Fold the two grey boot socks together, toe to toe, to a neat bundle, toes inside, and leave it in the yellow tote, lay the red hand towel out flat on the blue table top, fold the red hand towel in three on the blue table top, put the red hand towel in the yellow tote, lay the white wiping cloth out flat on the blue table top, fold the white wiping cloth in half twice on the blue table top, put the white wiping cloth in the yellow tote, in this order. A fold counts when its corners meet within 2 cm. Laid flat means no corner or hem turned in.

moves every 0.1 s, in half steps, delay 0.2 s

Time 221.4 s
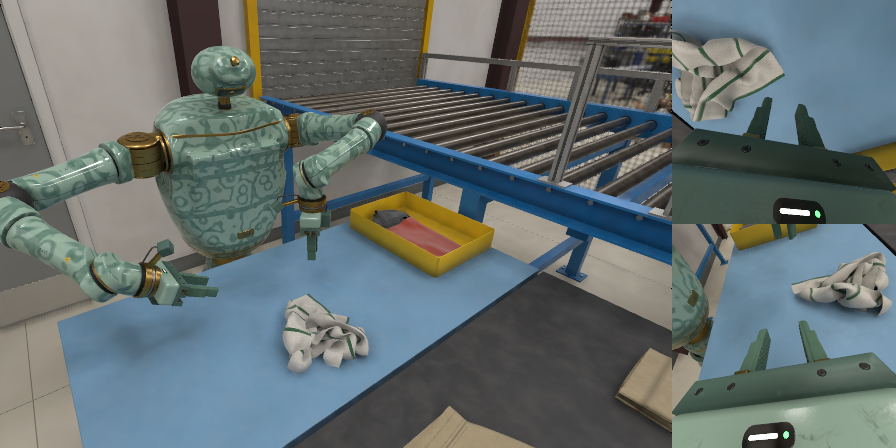C528 R434634422567550555564500423041e337585422 L488634458500600498506502600034e528564520

hold
hold
hold
L499518501
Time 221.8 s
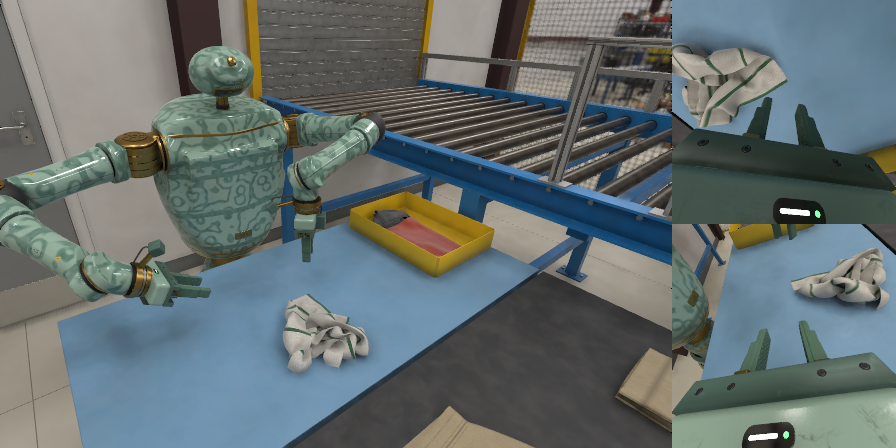C528 R432633421567550554563500422041e333585424 L487634457500600497507503600034e526564517

L500540500
L500552500
L500556500
L499558499
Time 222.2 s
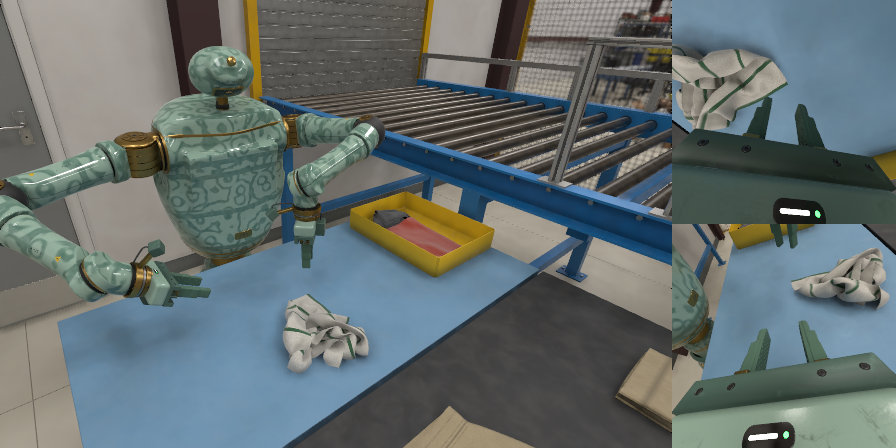C528 R432634421567550554563500422041e333585424 L487640457500600498507502600034e526566516

L499558499
L500552500
L500538500500500500500
L500520500
